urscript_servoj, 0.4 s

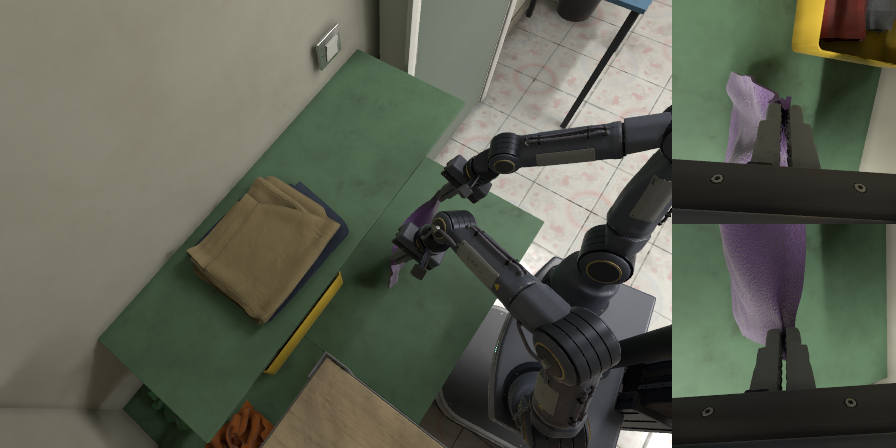R joints 3 5 8 114 -14 35 -73, 462 -191 1040, 45 22 -87, 89 -16 42, 3. L joints -60 37 -29 93 -30 54 137, 492 12 1041, 43 19 -88, 90 -10 42, 5. Torso joints 502. Base. Camera 374 346 2070, 26 -31 -91, -88 -47 -10
servoj([0.0453, 0.0890, 0.1405, 1.9959, -0.2507, 0.6144, -1.2783]) # right
rq_move(247) # right
servoj([-1.0507, 0.6386, -0.5029, 1.6273, -0.5178, 0.9388, 2.3849]) # left
rq_move(243) # left
set_torso([0.502])
set_base([0.000, 0.000, 0.0000])

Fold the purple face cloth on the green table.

servoj([0.0425, 0.0876, 0.1414, 1.9992, -0.2554, 0.6106, -1.2718]) # right
rq_move(252) # right
servoj([-1.0488, 0.6348, -0.5048, 1.6307, -0.5200, 0.9359, 2.3825]) # left
rq_move(240) # left
set_base([0.000, 0.000, 0.0002])
